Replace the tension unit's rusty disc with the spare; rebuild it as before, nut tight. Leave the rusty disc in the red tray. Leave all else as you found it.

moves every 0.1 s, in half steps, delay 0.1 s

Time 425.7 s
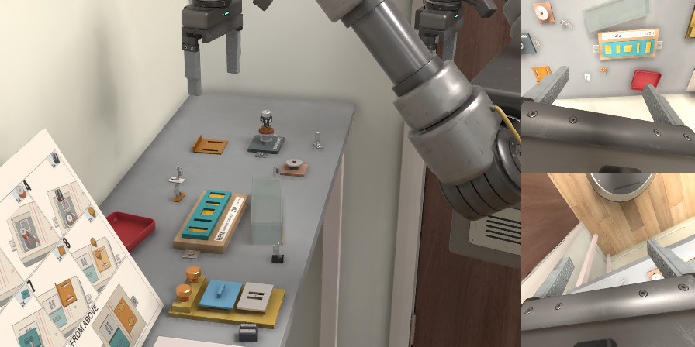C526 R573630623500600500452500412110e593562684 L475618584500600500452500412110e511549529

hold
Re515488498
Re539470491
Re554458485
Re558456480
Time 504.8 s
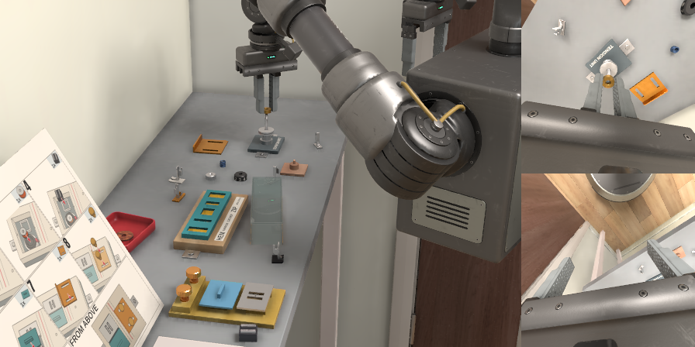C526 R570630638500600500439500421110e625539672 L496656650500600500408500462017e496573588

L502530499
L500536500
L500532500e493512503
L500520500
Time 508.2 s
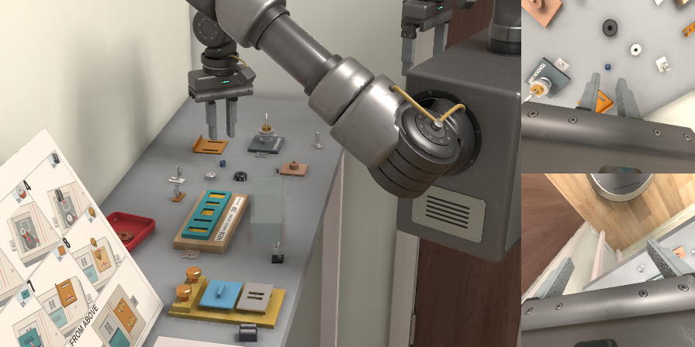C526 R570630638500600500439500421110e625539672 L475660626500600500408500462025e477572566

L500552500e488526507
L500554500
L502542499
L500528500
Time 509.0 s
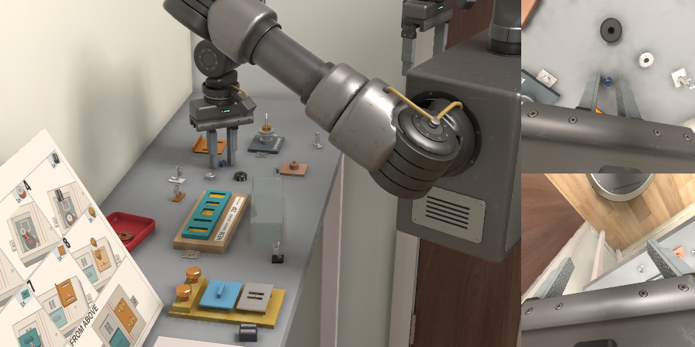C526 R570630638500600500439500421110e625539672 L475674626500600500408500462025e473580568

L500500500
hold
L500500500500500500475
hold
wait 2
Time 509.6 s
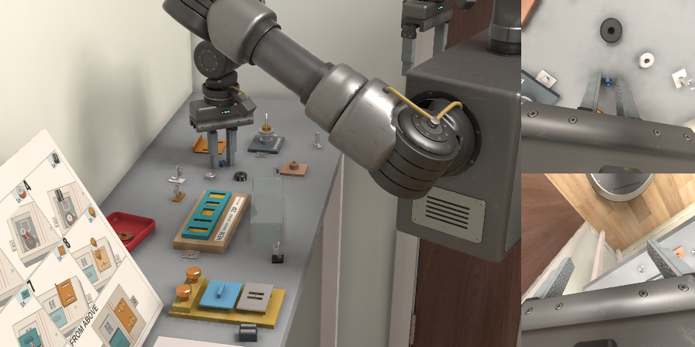C526 R570630638500600500439500421110e625539672 L475674626500600500408500462015e473580568

hold
hold
L500494500
L500482500
L502460499
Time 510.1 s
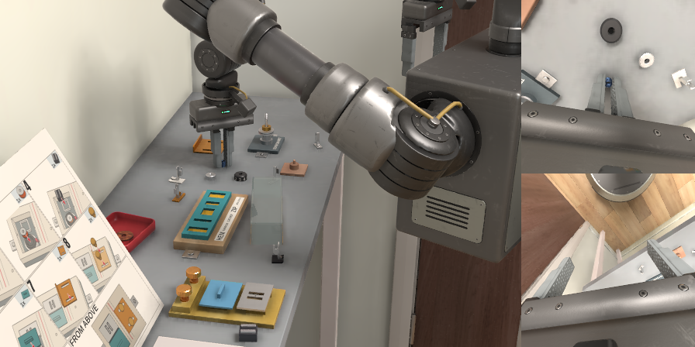C526 R570630638500600500439500421110e625539672 L475674626500600500408500462010e474580568

L503436501
L512428514e530456500
L530434535e541462522
L546446554e550472542
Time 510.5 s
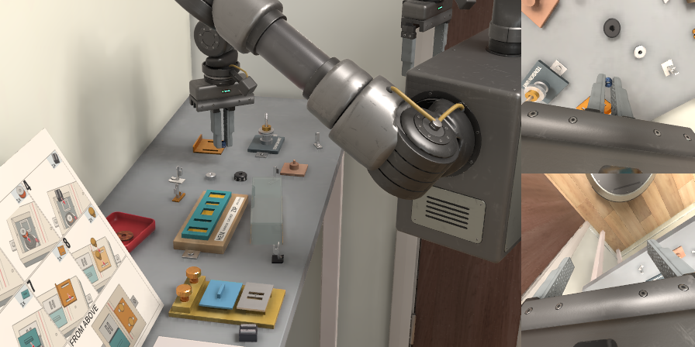C526 R570630638500600500439500421110e625539672 L476662627500600500408500462010e477573567

L558458567e557482554
L562464572e561490559
L561468570e563494558
L552482557e552500548
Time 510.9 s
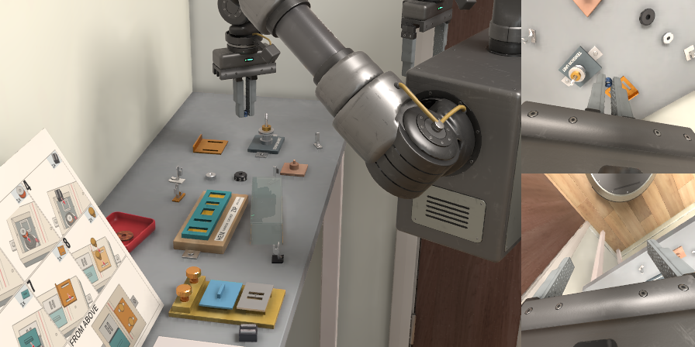C526 R570630638500600500439500421110e625539672 L488652641500600500408500462010e489569578

L537502541
L521518524
L508526510
L501520502
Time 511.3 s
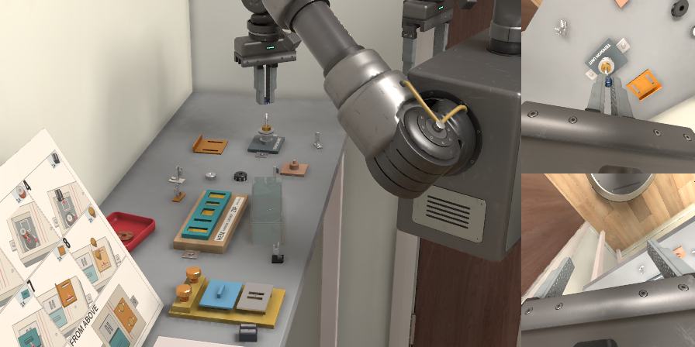C526 R570630638500600500439500421110e625539672 L496652650500600499408499462010e497570587

L499510498502500499500
hold
hold
L500500500
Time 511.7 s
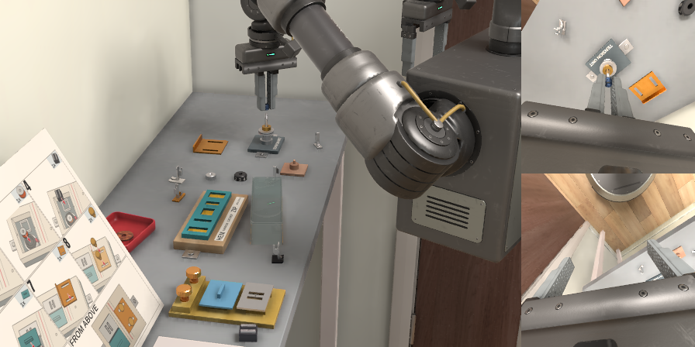C526 R570630638500600500439500421110e625539672 L496654650500600500408500462010e496572587

L500504500
L500510500
L500514500
L500518500
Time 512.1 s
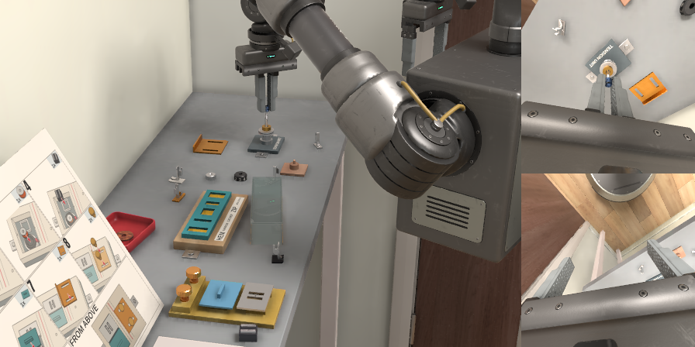C526 R570630638500600500439500421110e625539672 L496656650500600500408500462010e496572587

L500522500
L500528500
L500528500
L500522500
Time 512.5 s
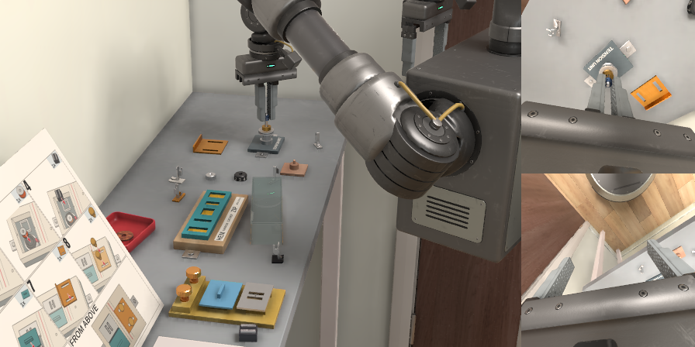C526 R570630638500600500439500421110e625539672 L496661650500600500408500462010e494575588

L500512500
hold
hold
hold
L500500500500500500512
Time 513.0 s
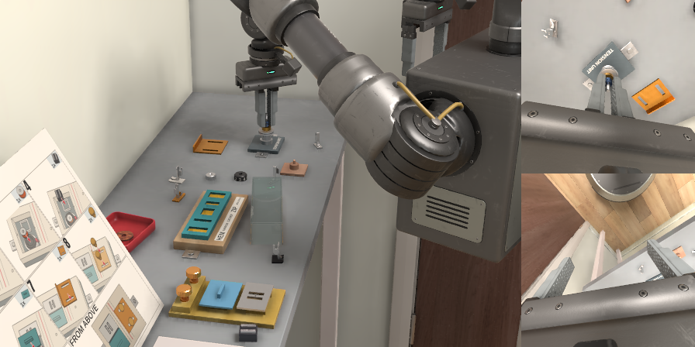C526 R570630638500600500439500421110e625539672 L496663650500600500408500462010e493577588

hold
hold
hold
L499494498
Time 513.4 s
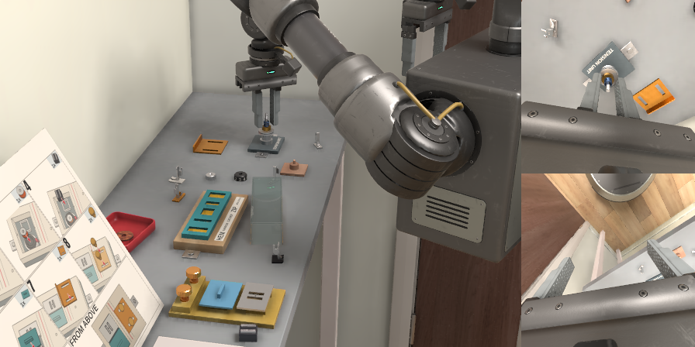C526 R570630638500600500439500421110e625539672 L496663650500600500408500462022e493577588

L499482498
L499462498
L499442498e522462491
L496442486500500500515
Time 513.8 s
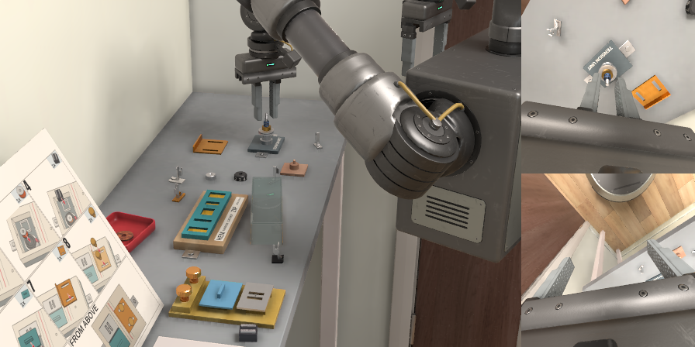C526 R570630638500600500439500421110e625539672 L496658650500600500408500462022e494575588

L490464465
L482490440499502498500
L472512421
L469522409500504500500
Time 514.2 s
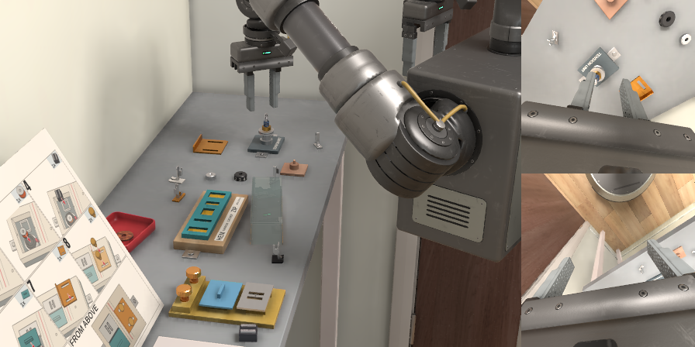C526 R570630638500600500439500421110e625539672 L493652641500600500407500463037e492568580

L469526405e444496422
L473524407498504501500
L475522413
L478518431499502498500
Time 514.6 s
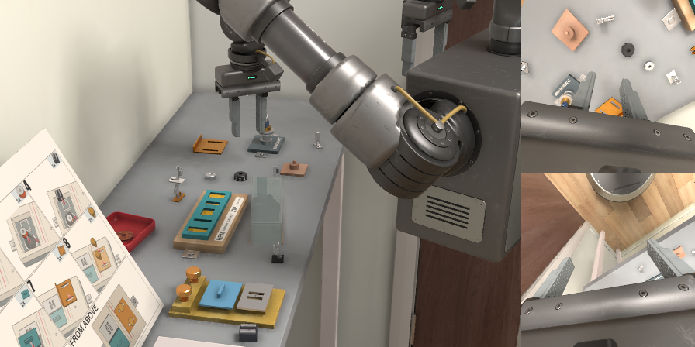C526 R570630638500600500439500421110e625539672 L487657621500600500406500465037e479568564

L485512452
L491506473
L498502490
hold
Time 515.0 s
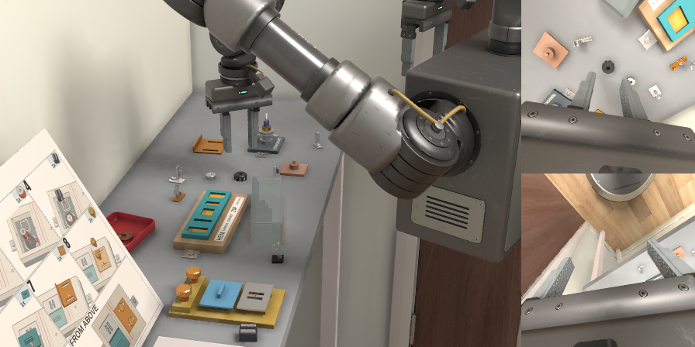C526 R570630638500600500439500421110e625539672 L484660612501600500406501466037e473569554

hold
hold
L500510500
L500524500
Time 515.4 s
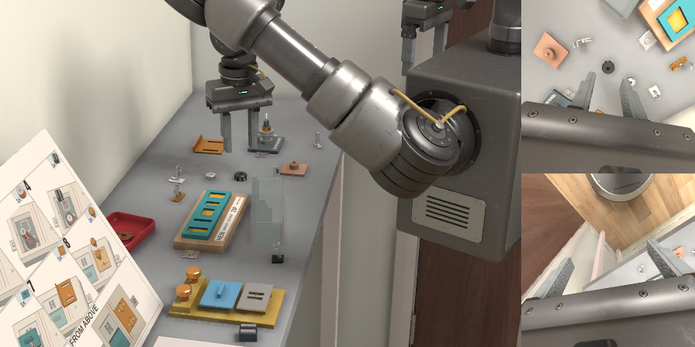C526 R570630638500600500439500421110e625539672 L484660612501600500406501465037e473569554

L500544500
L498556501e490528517
L500550500e492524516
L500534500
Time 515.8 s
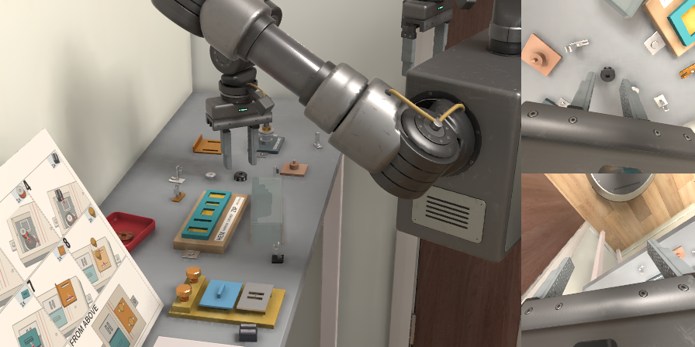C526 R570630638500600500439500421110e625539672 L484669612501600500406501465037e471574556

L500522500501500502500
L500518500
hold
hold
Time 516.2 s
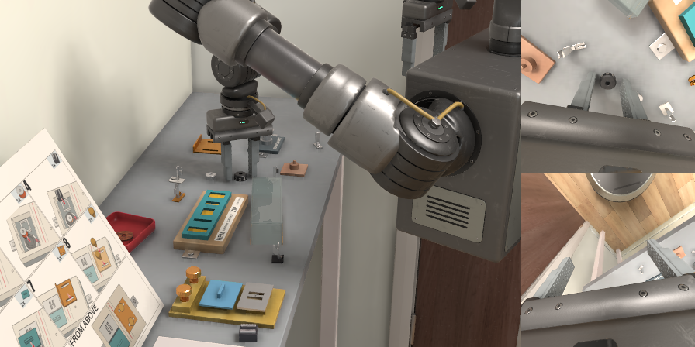C526 R570630638500600500439500421110e625539672 L484674612500600500406500465037e470577558

hold
L500500500500500500463
hold
hold
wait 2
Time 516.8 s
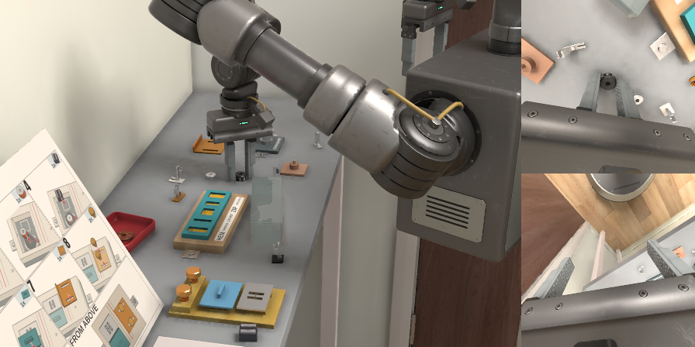C526 R570630638500600500439500421110e625539672 L484674613500600500406500465023e469577558

hold
L502498499
L502488499
L500474500
L501452502
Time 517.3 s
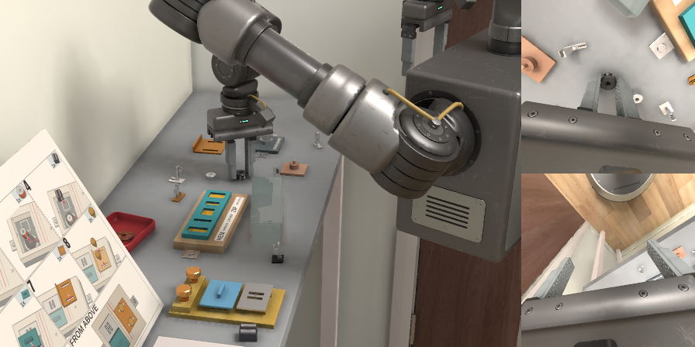C526 R570630638500600500439500421110e625539672 L484673613500600500406500466022e470577558

L503434507
L509432527
L515442548
L523456571500498500500e546478554
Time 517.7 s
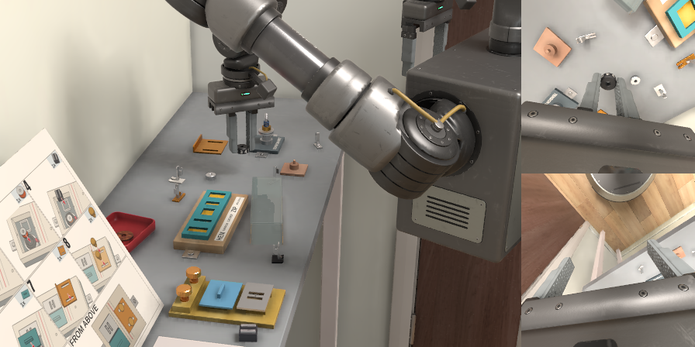C526 R570630638500600500439500421110e625539672 L485660616500600500406500465022e473570557

L529470585500496500500e553486571
L529474592e558494578
L529474592500498500500e560498577
L529476585502498499500e560502571
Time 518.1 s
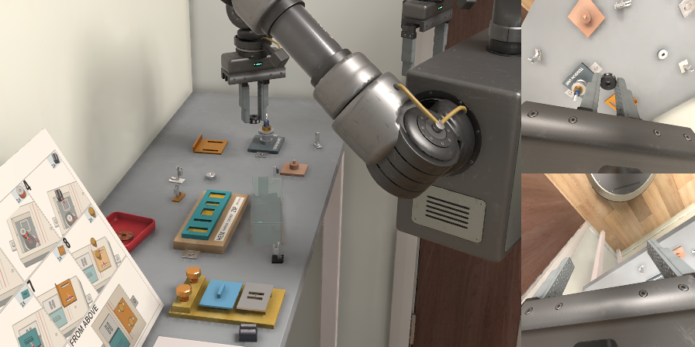C526 R570630638500600500439500421110e625539672 L491653634500600499407500464022e485567571

L526480578503496501500
L519498557
L512516534
L504526516500500500500
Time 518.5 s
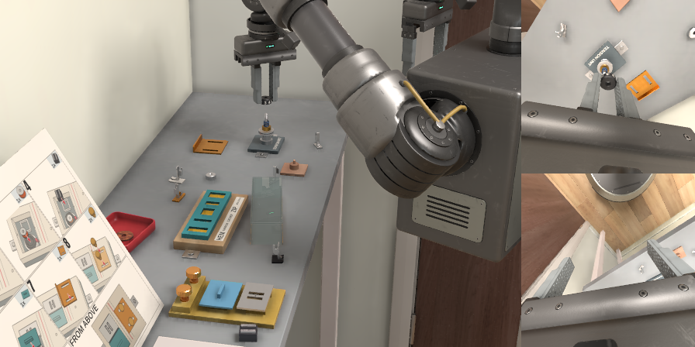C526 R570630639500600500439500421110e625539672 L496650649500600500408500462022e496568584

L500524504
L498514501
L500504500
hold
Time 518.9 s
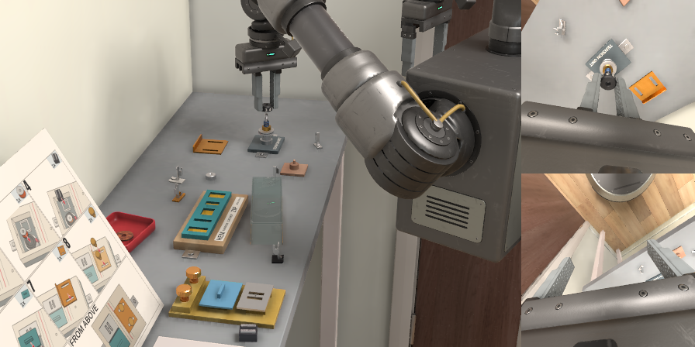C526 R570630638500600500439500421110e625539672 L496654650500600500408500462022e496572587

hold
L499506498
L499514498
L500520500
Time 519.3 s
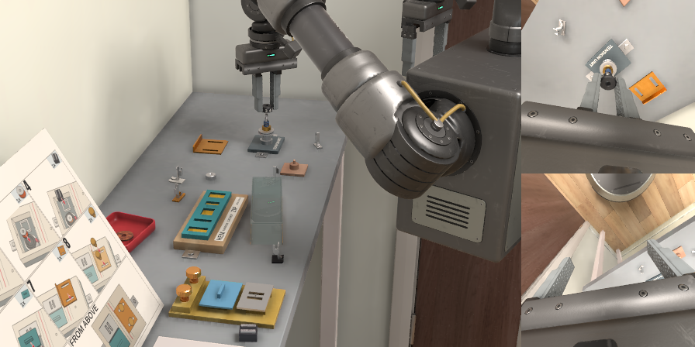C526 R570630638500600500439500421110e625539672 L496655650500600500408500462022e496572587

L500520500
L500520500
L500516500
L500510500
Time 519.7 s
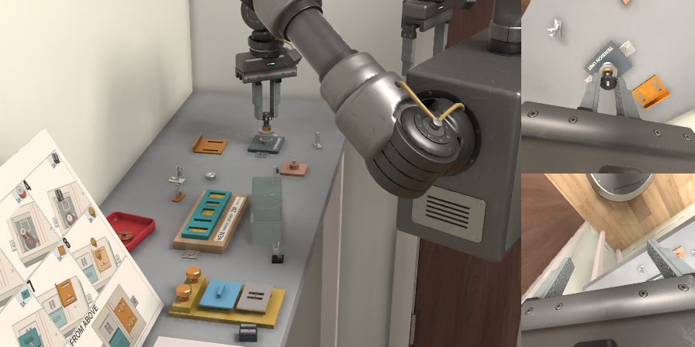C526 R570630638500600500439500421110e625539672 L496660650500600500408500462022e494574588

hold
hold
L500500500500500500512
hold
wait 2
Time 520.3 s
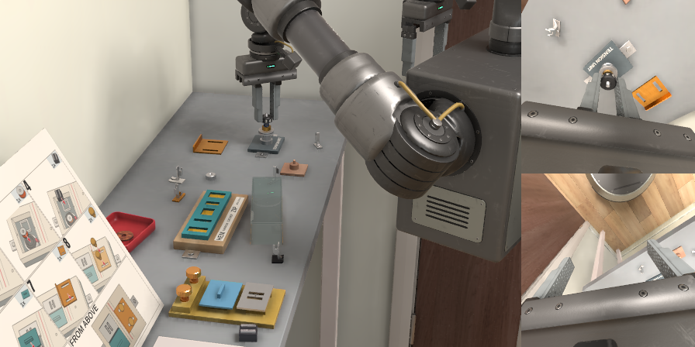C526 R570630638500600500439500421110e625539672 L496660650500600500408500462025e494575588

L500498500
L500486500
L499472498
L497458493
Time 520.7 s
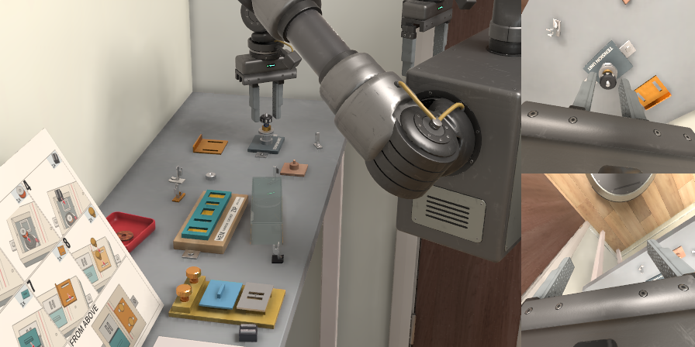C526 R570630638500600500439500421110e625539672 L496659650500600500408500462034e494575588

L489452483500500500497
L476470462e484472461
L461494443e461482447
L448512426e442492433
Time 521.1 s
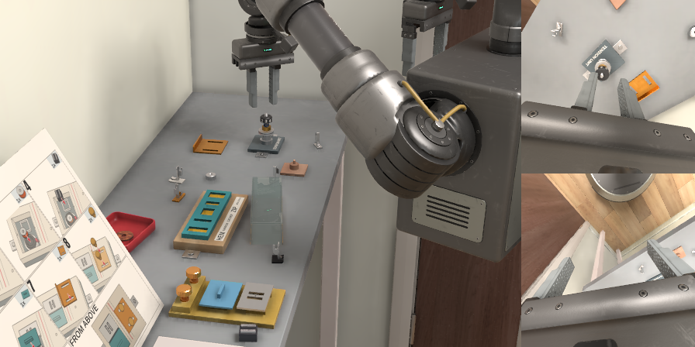C526 R570630639500600500439500421110e625539672 L493651645500600500408500462031e491568580

L440520419e437500426
L441524414e438504424
L442524413e444506423
L445522419e452506427
